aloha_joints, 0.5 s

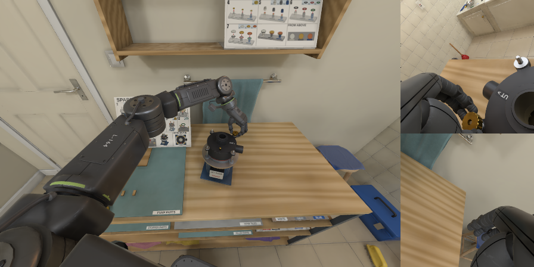R joints 27 106 -3 119 98 -70 29, 419 -385 383, 0 0 -100, 100 0 0, 81, tips 13 -10 103, 18 89 104, 3 90 105, -11 90 102, -24 88 86. L joints 92 15 -91 52 126 -76 -70, 591 14 226, 0 0 -100, 23 97 0, 17, tips 12 -25 104, 20 -54 105, 5 -55 105, -9 -36 47, -18 -35 42. Torso joints 715. Base. Head 18 42. Camera 133 25 612, 71 23 -67, 31 -95 0
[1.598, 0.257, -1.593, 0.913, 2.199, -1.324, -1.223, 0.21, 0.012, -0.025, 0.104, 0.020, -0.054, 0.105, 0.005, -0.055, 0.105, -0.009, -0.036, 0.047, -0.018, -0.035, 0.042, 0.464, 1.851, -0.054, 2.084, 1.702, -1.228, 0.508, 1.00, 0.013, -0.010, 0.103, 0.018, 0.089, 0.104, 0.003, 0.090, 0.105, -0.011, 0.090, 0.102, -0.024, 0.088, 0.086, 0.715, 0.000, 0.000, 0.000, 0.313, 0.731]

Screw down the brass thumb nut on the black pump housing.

[1.598, 0.253, -1.593, 0.908, 2.199, -1.325, -1.224, 0.27, 0.013, -0.023, 0.103, 0.021, -0.057, 0.105, 0.005, -0.056, 0.104, -0.009, -0.036, 0.047, -0.018, -0.035, 0.042, 0.463, 1.851, -0.053, 2.084, 1.702, -1.228, 0.509, 1.00, 0.013, -0.010, 0.103, 0.018, 0.089, 0.104, 0.003, 0.090, 0.105, -0.011, 0.090, 0.102, -0.024, 0.088, 0.086, 0.715, 0.000, 0.000, 0.000, 0.313, 0.731]
